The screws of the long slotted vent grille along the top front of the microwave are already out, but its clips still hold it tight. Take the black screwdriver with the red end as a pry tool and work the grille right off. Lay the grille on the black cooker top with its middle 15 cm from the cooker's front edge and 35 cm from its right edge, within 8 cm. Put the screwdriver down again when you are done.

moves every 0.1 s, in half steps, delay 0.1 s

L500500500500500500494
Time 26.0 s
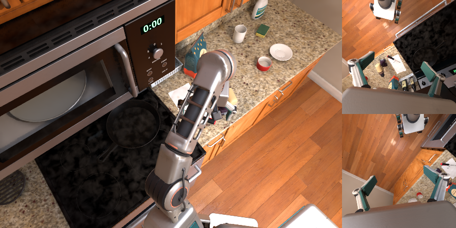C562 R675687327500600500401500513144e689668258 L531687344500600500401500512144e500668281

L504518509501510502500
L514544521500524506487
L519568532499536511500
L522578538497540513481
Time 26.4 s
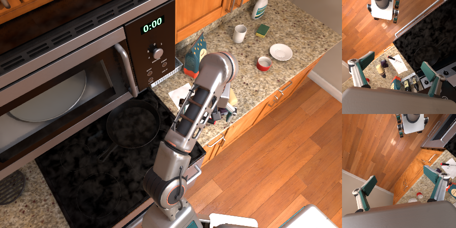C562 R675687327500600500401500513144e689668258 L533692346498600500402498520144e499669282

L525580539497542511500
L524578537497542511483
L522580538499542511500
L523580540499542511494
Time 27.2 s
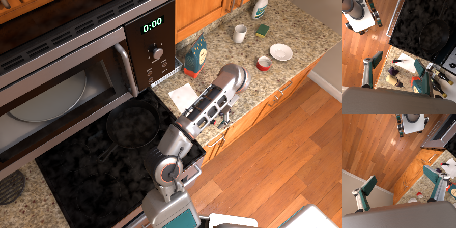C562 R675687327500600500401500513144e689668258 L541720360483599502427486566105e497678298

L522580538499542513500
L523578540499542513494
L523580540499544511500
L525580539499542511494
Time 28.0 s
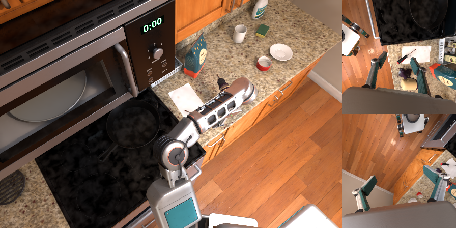C562 R675687327500600500401500513144e689668258 L549750375471595512475481595079e503691314

L523580540499542513500
L523578540499542511494
L523578540499542511500
L525580539499544511494
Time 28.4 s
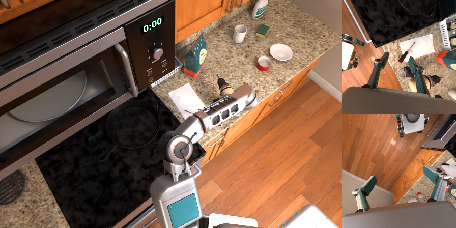C562 R675687327500600500401500513144e689668258 L553764382468593518502482598067e507697320

L524580537499542513500
L522580538499542511494
L520578538499540511500
L516578537498538509500
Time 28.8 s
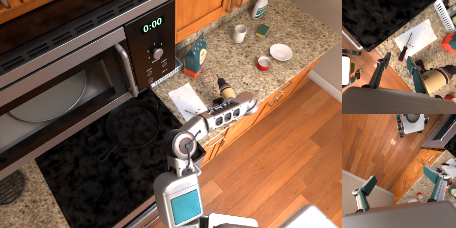C562 R675687327500600500401500513144e689668258 L557778389467591525528484595055e511704325

L509576535500530508500
L498576532499520504500
L493558522501510502500
L493534512
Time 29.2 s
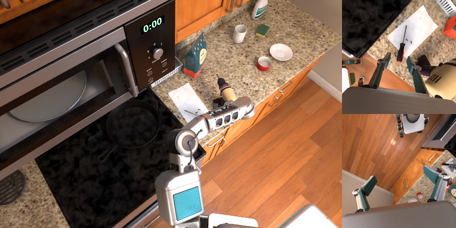C562 R675687327500600500401500513144e689668258 L558790394467590529542487590055e512710328

L497510505502502499500
hold
hold
L501504502500500500496
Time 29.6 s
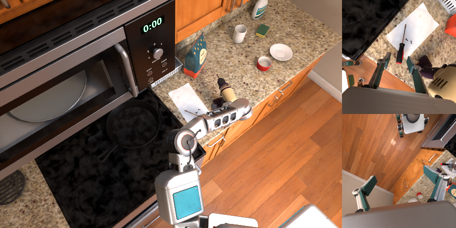C562 R675687327500600500401500513144e689668258 L557793395467590530543486589055e511712330

L497524511
L495544520500500500492
L491560527
L491562527
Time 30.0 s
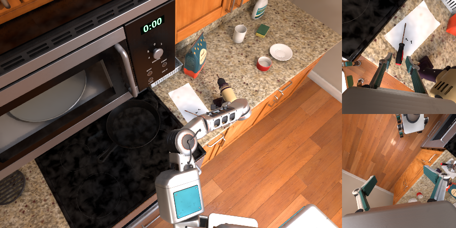C562 R675687327500600500401500513144e689668258 L556799398467590529543486589047e512716331

L490556525
L490548519
L489542515
L489538513
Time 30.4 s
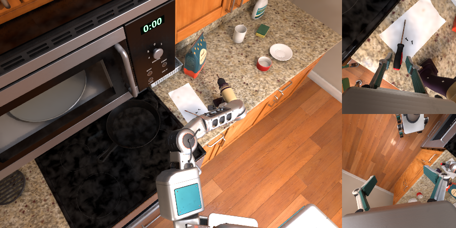C562 R675687327500600500401500513144e689668258 L555808402467590529543486589047e512723334

L487534514
L488532511
L491522506
hold
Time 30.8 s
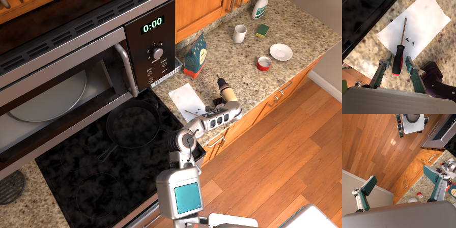C562 R675687327500600500401500513144e689668258 L553813404467590530543486589047e512726335

hold
hold
L499504502500500500460
L498504501500500500460
L498504501500500500460
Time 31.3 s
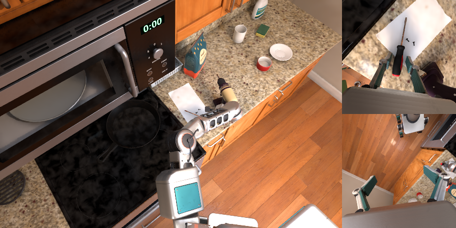C562 R675687327500600500401500513144e689668258 L553813404467590529543486589047e512726335

L500502500500500500466
hold
hold
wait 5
Le487522505
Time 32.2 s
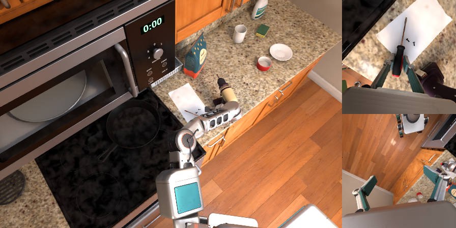C562 R675687327500600500401500513144e689668258 L552814404467590529543486589027e512726335

Le479540507
Le473548507
Le477552508
L500498500e479548506
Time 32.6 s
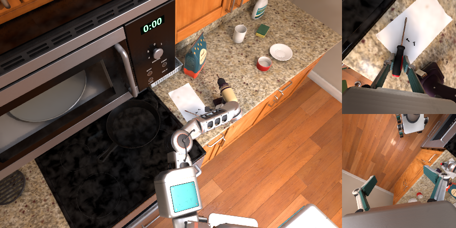C562 R675687327500600500401500513144e689668258 L552814404468590529543486589027e508734336

L498470494e479516499
L496434486e481474492
L498406478e482448486
L497396472500502500500e479438483
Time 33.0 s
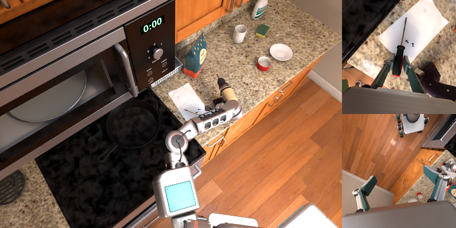C562 R675687327500600500401500513144e689667258 L552805402468590530543486589027e504732335

L483400457500510494500e442440474
L466404441503522487500
L452402428505528478500
L450400426508528473500
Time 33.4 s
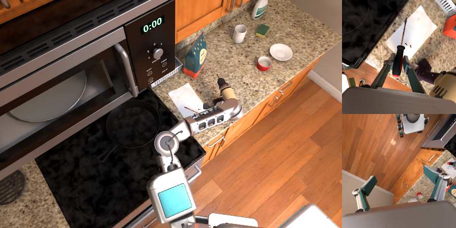C562 R675687327500600500401500513144e689667258 L548787393477591535551481584027e489723329

L451398430510524468500
L454398435514520465500
L454400444515514461500
L456406449516510459500
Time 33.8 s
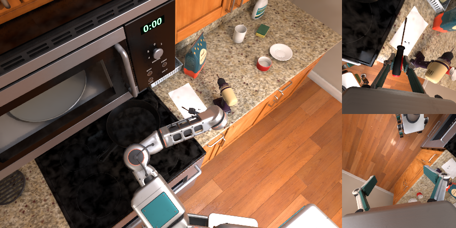C562 R675687327500600500401500513144e689667258 L541772382497590543556465575027e470722318

L460416457516506457500
L464426466515504455500
L468436473513502455500
L470442479511500454500
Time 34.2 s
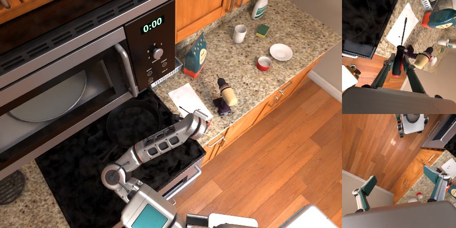C562 R675687327500600500401500513144e689667258 L533756374525581553545442568027e448730300

L470448481511498454500
L469450483511498454500
L468450479513500455500
L464448474516500457500
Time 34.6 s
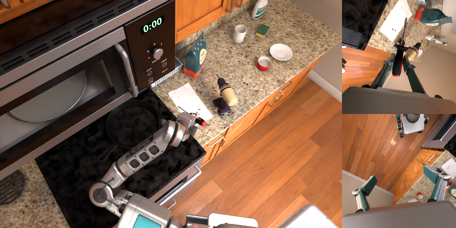C562 R675687327500600500401500513144e689667258 L528747371545568559526427564027e438739286

L461442463520500458500
L459436455525500460500
L459430447530500463500
L458426443532500465500
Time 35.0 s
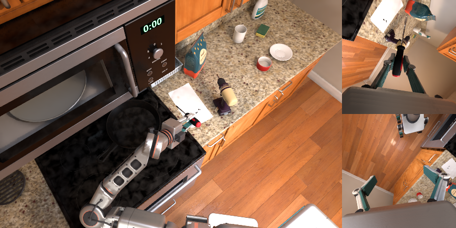C562 R675687327500600500401500513144e689667258 L522738364557549566509416554027e432744272

L460424440535498466500e479542379
L460422440535498468500e487546388
L462420440536498470500e496550398
L460420442536496472500e502552404
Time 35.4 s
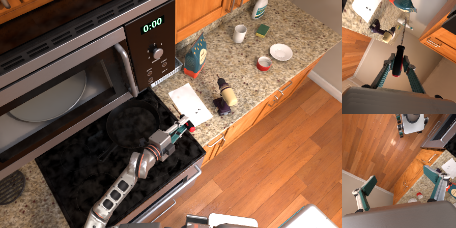C562 R675687327500600500401500513144e689668258 L514722352563519575489406532027e428753246

L463418444538496471500e506550414
L463416444538496471500e511548425
L463416446538496470500
L462414448536496470500
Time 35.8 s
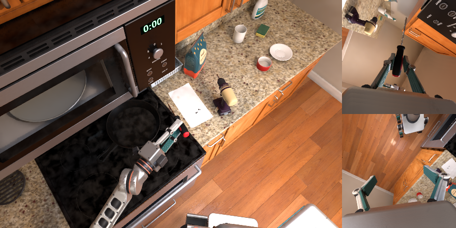C562 R675687327500600500401500513144e688668258 L508709343562494578475404513027e429759235

L461414452536496470500
L459412455536496470500
L460412457535496468500
L460412459535498468500
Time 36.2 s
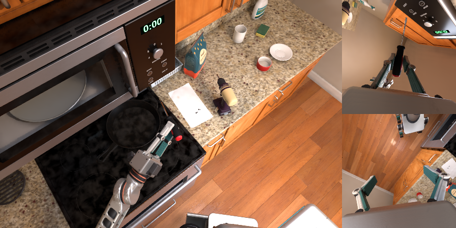C562 R675687327500600500401500513144e689668258 L500692334556463575456411489027e432768227

L459412461535498468500
L457410464535498468500
L455410468535498466500e496482501
L455410470534498464500e492464500
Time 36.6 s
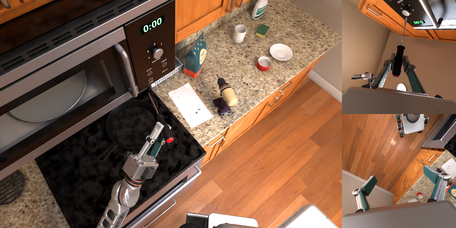C562 R675687327500600500401500513144e689668258 L493677327545439565440425471027e432770227

L456410472534498464500e489454505
L455412477532496465500e489450520
L454412481532496463500
L453414485530496463500
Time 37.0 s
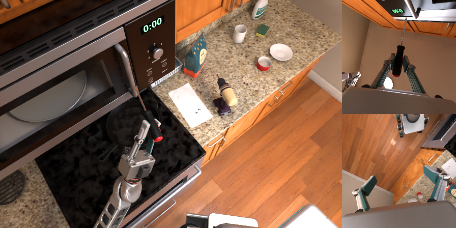C562 R675687327500600500401500513144e689668258 L485661323529419551427447457027e430762230

L452416490529494461500
L451418496527494460500
L454420499524494459500
L455422503522492459500
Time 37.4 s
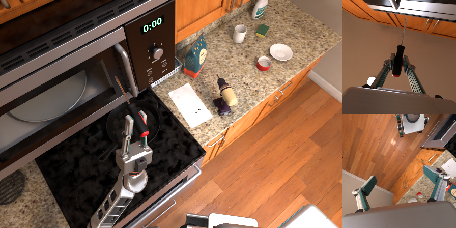C562 R675687327500600500401500513144e689668258 L477646321508407537419473448027e428755244

L456426507520492458500
L457430511518492456500
L458432513517492454500
L460436514514492457500
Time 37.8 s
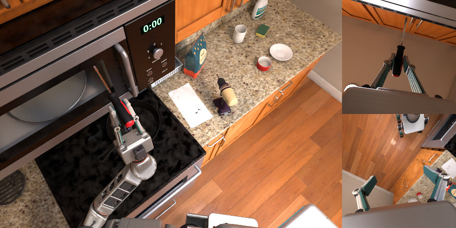C562 R675687327500600500401500513144e689668258 L469633323482405525418500442027e429746262

L472454511508494469500
L487476505504496483500
hold
L499498498
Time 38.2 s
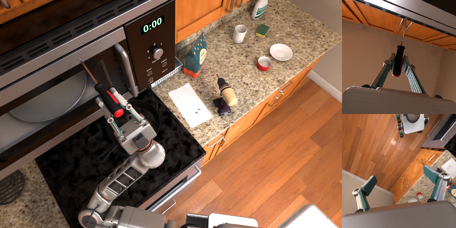C562 R675687327500600500401500513144e689668258 L465628324468407521421514440027e432740271

hold
L501500502
L493500514
L485500529
L480498536
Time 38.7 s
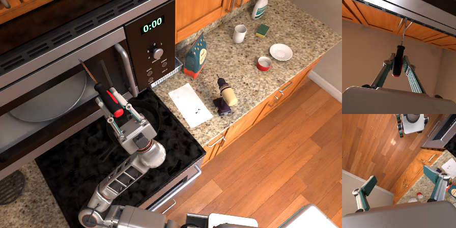C562 R675687327500600500401500513144e689668258 L465628325468407520421514440027e432740272

L481498532
L484498525
L485498521
L489498515
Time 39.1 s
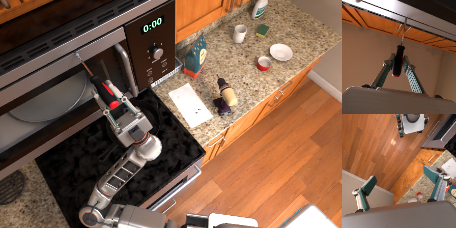C562 R675687327500600500401500513144e689668258 L461627331468407520421514440027e433740273

hold
hold
hold
L495498503489498513500
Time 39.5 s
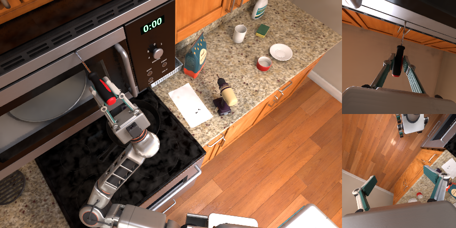C562 R675687327500600500401500513144e689668258 L460627332468407520421514440027e433740273

L491498506480496526500
L485496506472496534500
L484496508470496537500
L482496511468496537500
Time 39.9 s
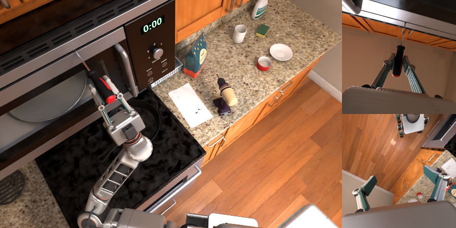C562 R675687327500600500401500513144e689668258 L459627333481407531421496438027e430744264

L487498512468496537500
L489500505471496539500
L492502500473496538500
L495502497478498533500
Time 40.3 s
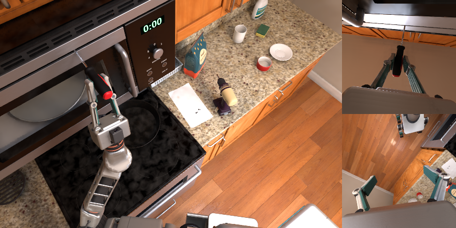C562 R675687327500600500401500513144e689668258 L457626335500412548427467440027e429748256

L498502499480498528500
L498502499483498523500
L498502499487498520500e499486465
L497502497488498518500
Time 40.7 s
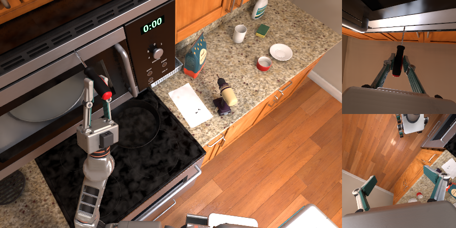C562 R675687327500600500401500513144e689668258 L456626335513419557434450443027e428748251

L497502497489498515500
L498500499489498515500
L499500498489498513500
L499500498489498515500
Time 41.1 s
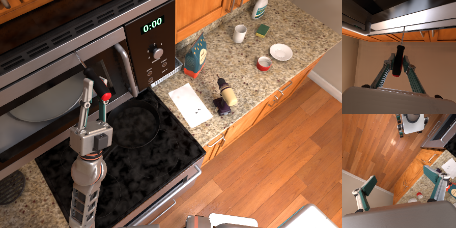C562 R675687327500600500401500513144e688668258 L456627334520424562441440447027e429742243

L499500498485498522500
L499500498481496530500
L502504499481494538500e553382401
L502512499486494543500
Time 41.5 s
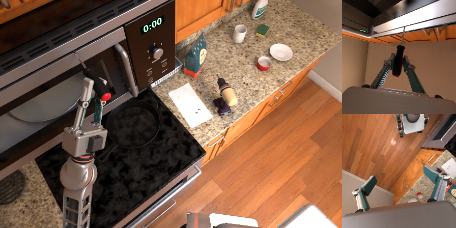C562 R675687327500600500401500513144e688668258 L455627334530435570452427452027e435724224

L499518502491494546500
L493520504495492545500
L493522506501494537500
L493524506510494530500
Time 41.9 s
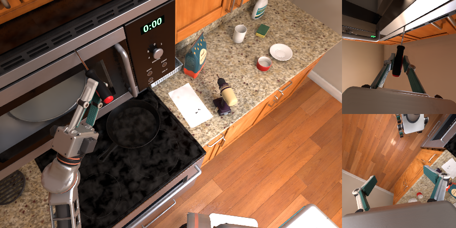C562 R675687327500600500401500513144e689668258 L455630334542449575476414455027e441713219

L494526508517496525500
L492526510518498522500
L492526510516498523500
L492526510517496525500
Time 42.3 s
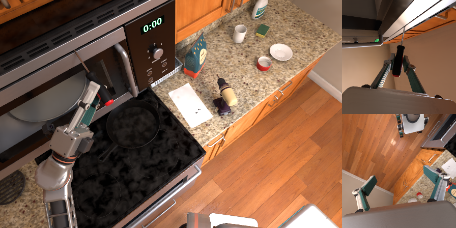C562 R675687327500600500401500513144e689668258 L454633335548449572488415448027e437718223

L494522510513494519500
hold
hold
hold
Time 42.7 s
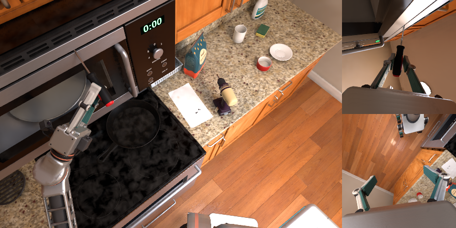C562 R675687327500600500401500513144e689668258 L454635336552448568495419442028e435722228

L493514504
L493512504
L494506500496498499500
L497498497489498488500
